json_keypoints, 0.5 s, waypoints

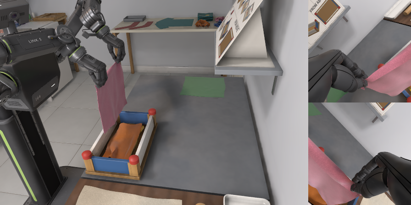R 457 -101 319, -1 0 -100, 99 11 -1, 0, tips 13 29 105, 18 40 105, 5 41 105, -10 39 102, -24 40 92. L 455 95 330, 0 0 -100, -100 5 0, 0, tips 12 -33 105, 19 -41 105, 2 -42 105, -10 -38 102, -24 -40 92. Base. Camera 857 -835 713, -23 82 -52, 97 22 -7
{"right": {"points": [457.5, -101.7, 439.4, 446.8, -102.3, 319.4, 466.6, -100.1, 319.3], "thumb": [12.6, 28.7, 104.8], "index": [17.6, 40.0, 104.8], "middle": [5.2, 41.1, 105.2], "ring": [-10.1, 38.6, 102.4], "little": [-23.5, 39.9, 91.6]}, "left": {"points": [454.9, 95.0, 449.9, 445.1, 95.6, 329.9, 465.0, 94.6, 329.9], "thumb": [12.5, -33.2, 104.8], "index": [18.9, -41.4, 105.3], "middle": [2.4, -42.1, 105.1], "ring": [-10.4, -38.3, 102.2], "little": [-23.6, -39.6, 91.9]}, "base": [0.0, 0.0, 0.000]}

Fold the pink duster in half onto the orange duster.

{"right": {"points": [456.8, -101.4, 439.7, 446.1, -102.2, 319.7, 466.0, -100.1, 319.6], "thumb": [16.2, 59.4, 89.5], "index": [15.6, 23.3, 96.2], "middle": [4.0, 32.2, 100.2], "ring": [-10.1, 38.8, 102.4], "little": [-23.3, 40.7, 91.6]}, "left": {"points": [454.2, 95.7, 450.2, 444.4, 96.1, 330.2, 464.4, 95.1, 330.2], "thumb": [16.6, -64.2, 88.2], "index": [15.2, -24.3, 96.9], "middle": [4.3, -33.9, 100.7], "ring": [-10.3, -39.0, 101.7], "little": [-23.4, -40.3, 91.8]}, "base": [-9.8, -84.9, -0.006]}
